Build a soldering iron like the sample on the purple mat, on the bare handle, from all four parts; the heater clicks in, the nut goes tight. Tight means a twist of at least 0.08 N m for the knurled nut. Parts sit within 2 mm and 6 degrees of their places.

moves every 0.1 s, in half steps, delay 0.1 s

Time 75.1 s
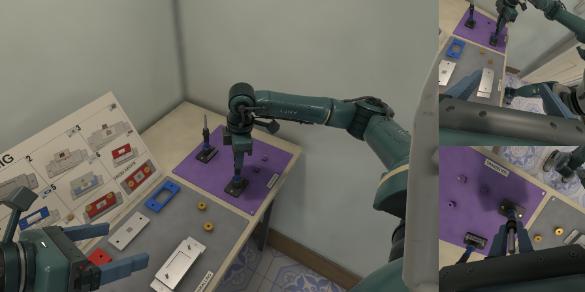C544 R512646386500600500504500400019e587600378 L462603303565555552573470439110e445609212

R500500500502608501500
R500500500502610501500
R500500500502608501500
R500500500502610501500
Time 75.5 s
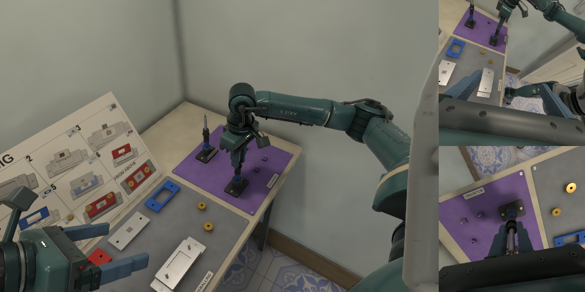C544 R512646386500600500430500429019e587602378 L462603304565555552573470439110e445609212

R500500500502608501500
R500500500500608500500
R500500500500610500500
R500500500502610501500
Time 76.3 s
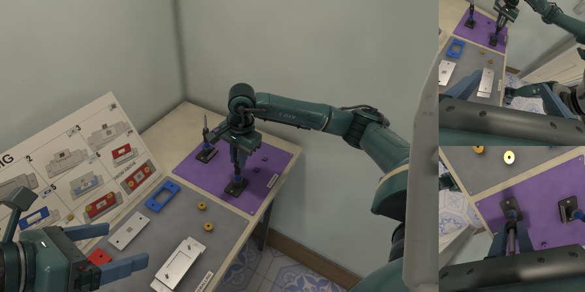C544 R512646386500600500432500574020e586606377 L462603303565555552573470439110e445609212

R500500500500604500500
R500500500502564501500
R500500500502526501500
hold
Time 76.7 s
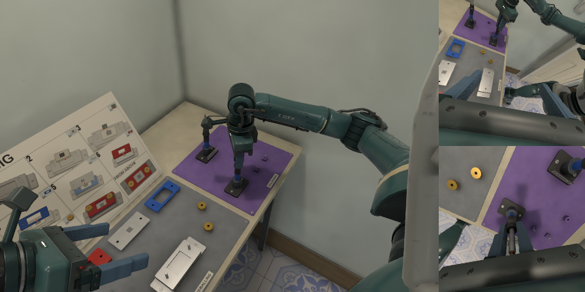C544 R512646386500600501485499599019e585608376 L462603303565555552573470439110e445609212

hold
R500500500500500500516
hold
hold
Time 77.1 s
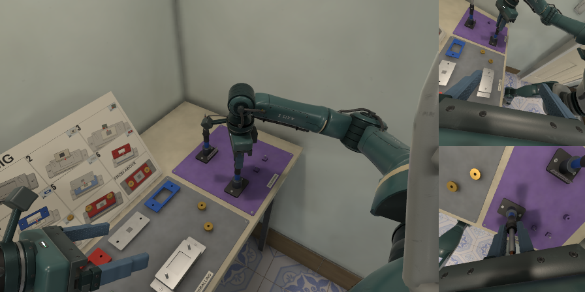C544 R512646386500600501486499599025e585608376 L462603303565555552573470439110e445609212

hold
R500498500500500500540
R500482500500500500540
R500466500500500500540
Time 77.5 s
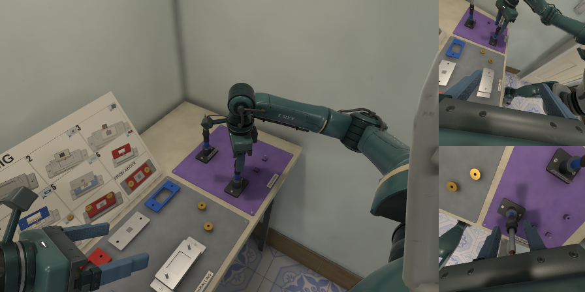C544 R512645386500600501486499599052e585607376 L462603304565555552573470439110e445609212

R499460502505492504540
R497460503511482505540
R497462503517476507540
R496462505518474509500
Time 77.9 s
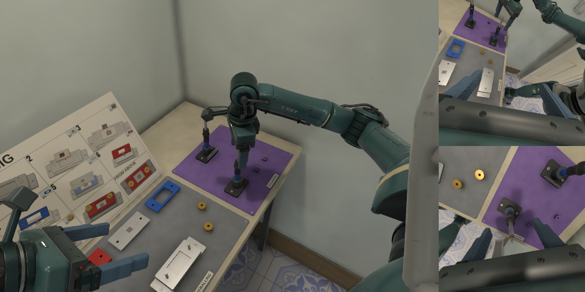C544 R512637386497600506477493597084e585605377 L462603303565555552573470439110e445609212

R496462505518474509500
R497460503519472507500
R497460503519472507500
R497460503518472509500
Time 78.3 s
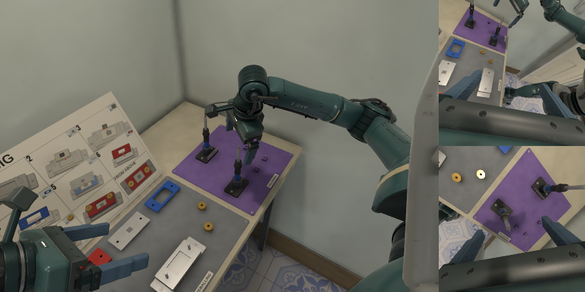C544 R511629387488597519459478588110e588602378 L462603303565555552573470439110e445609212

R501464498518474509500
R507468490517478507500
R523474471509486505500
R538480454
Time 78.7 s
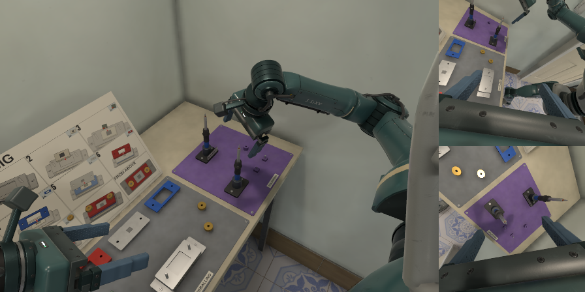C544 R512621385478593528446464576110e593598378 L462603303565555552573470439110e445609212

R544484446
R542488445
R533490457
R525494472
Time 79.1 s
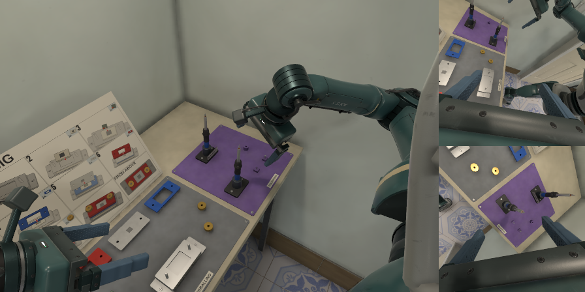C544 R521618374477593528445464575110e602593377 L462603303566555552573470439110e445609212

R513498485
R504500493500500500500
R501500498
hold
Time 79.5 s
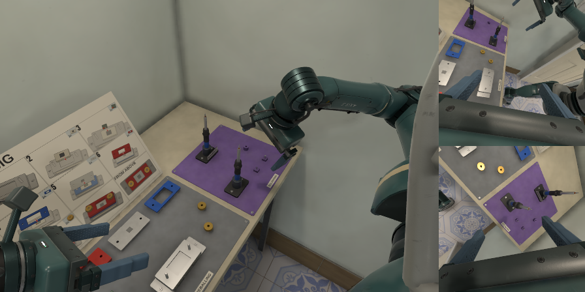C544 R524617371477593528445464575110e604591376 L462603303565555552573470439110e445609212

hold
hold
hold
hold
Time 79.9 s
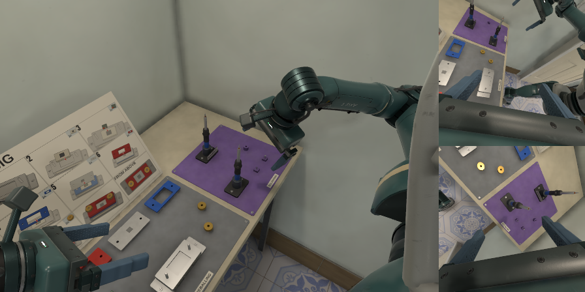C544 R524617371477593528445464576110e605590376 L462603303565555552573470439110e445609212

hold
hold
hold
hold
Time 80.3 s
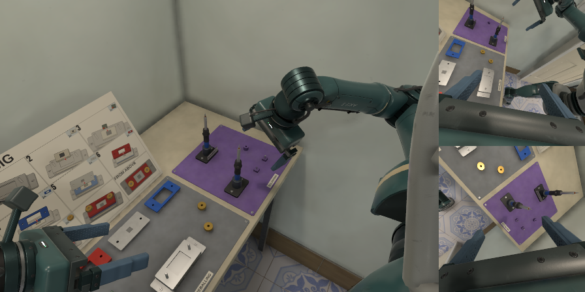C544 R524617371477593528445464576110e605590376 L462603303565555552573470439110e445609212

done
